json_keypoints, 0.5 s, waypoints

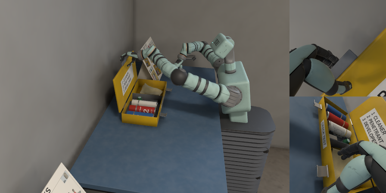R 420 -171 151, 0 0 -100, 65 76 0, 81, tips 13 -11 103, 18 89 104, 4 89 105. L 744 21 292, 54 -6 -84, -84 9 -54, 32, tips 13 -17 104, 18 -63 106, 3 -61 105. Base. Camera 357 1579 946, 14 -86 -49, -98 -17 2
{"right": {"points": [419.2, -171.6, 271.5, 386.7, -209.4, 151.3, 452.3, -133.2, 151.7], "thumb": [12.5, -10.7, 103.1], "index": [18.0, 89.2, 104.1], "middle": [3.5, 89.1, 105.4]}, "left": {"points": [679.4, 27.9, 392.6, 722.0, 23.2, 277.5, 765.5, 18.4, 305.6], "thumb": [12.8, -17.2, 104.4], "index": [17.5, -62.8, 105.7], "middle": [3.3, -60.9, 105.2]}, "base": [0.0, 0.0, 0.000]}

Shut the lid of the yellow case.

{"right": {"points": [419.1, -171.4, 271.6, 386.7, -209.3, 151.4, 452.3, -133.1, 151.7], "thumb": [12.6, -10.8, 103.5], "index": [17.9, 89.5, 104.7], "middle": [3.6, 89.3, 105.4]}, "left": {"points": [640.1, 27.2, 396.7, 685.7, 23.0, 282.9, 727.3, 18.2, 311.0], "thumb": [13.1, -17.9, 104.4], "index": [17.5, -59.9, 104.7]}}
